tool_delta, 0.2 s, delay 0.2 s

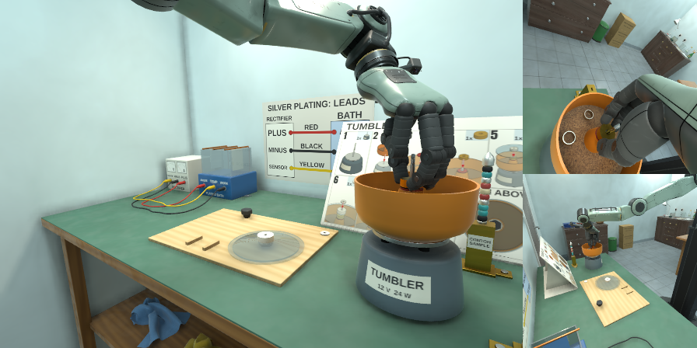R 218 84 404, 1 100 0, 15 0 -99, 22, tips 19 35 148, 31 75 150, 8 76 150, -14 52 67. Camera 272, -1 18 98, 100 4 0

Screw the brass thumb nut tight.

R500500500500500494486t500500500r500500500
